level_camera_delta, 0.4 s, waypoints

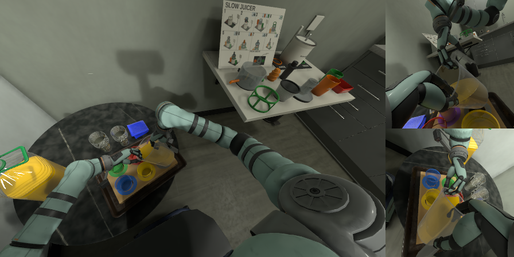R -42 547 247, 40 90 -14, -91 42 7, 49, tips 13 9 105, 17 71 106, 3 71 106. L -146 609 204, 63 77 8, -42 43 -80, 0, tips 13 -34 104, 18 -45 105, 4 -45 104. Base. Head -29 39. Camera 1171, 14 83 54, 99 -17 0

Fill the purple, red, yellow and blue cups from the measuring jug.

R492497501500501493485t505533492i499490500m500488497 L501507500499500491500t503473485i497517492m499507496 B500500500 E501500
